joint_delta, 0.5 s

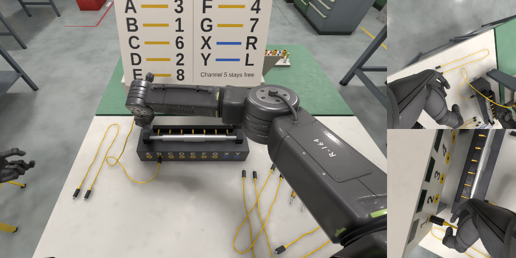R joints 78 -6 -95 70 58 -62 -161, 562 203 206, 52 73 -44, -2 -51 -86, 4, tips 14 26 90, 15 50 91, 6 36 57, -8 34 51, -18 33 45. L joints 39 104 -72 96 152 -56 70, 365 442 235, 36 -92 -16, 0 -17 98, 23, tips 13 -15 90, 14 -64 91, 5 -36 63, -8 -34 56, -18 -33 50. Torso joints 863. Base. Head 0 53. Camera 130 4 675, 60 0 -80, 0 -100 0

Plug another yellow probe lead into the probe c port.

R600608465734541430621519t499489500i498514500m499501505r500500503l500500505 L501505503504500497504499t501500500i500500500m500500500r500500499l500500500 T496 B500500500
